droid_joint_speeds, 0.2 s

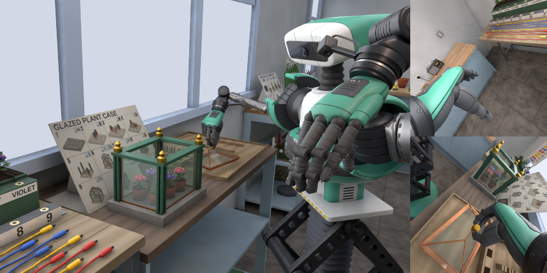R joints 131 131 -109 102 105 -95 -74, 226 -543 109, 0 0 -100, 61 79 0, 14, tips 15 32 124, 24 61 125, 6 60 125, -10 41 57, -22 41 52. L joints 72 125 -35 121 102 -81 30, 299 484 372, 0 1 -100, -91 -42 0, 96, tips 15 12 123, 21 -106 124, 4 -106 125, -13 -107 122, -28 -104 102. Torso joints 286. Base. Camera 562 937 550, -19 -95 -26, -98 18 5

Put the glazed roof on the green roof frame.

[0.04, -0.22, 0.29, 0.20, 0.16, -0.22, 0.44, 1.00, 0.000, 0.006, 0.000, 0.000, -0.007, -0.003, 0.000, 0.000, 0.000, 0.001, 0.005, -0.001, -0.002, 0.006, -0.005, 0.00, 0.00, 0.01, 0.00, 0.00, 0.00, 0.00, 0.00, 0.000, 0.000, 0.000, 0.000, 0.000, 0.000, 0.000, 0.000, 0.000, 0.000, 0.000, 0.000, 0.000, 0.000, 0.000, 0.000, 0.000, 0.000, 0.00]
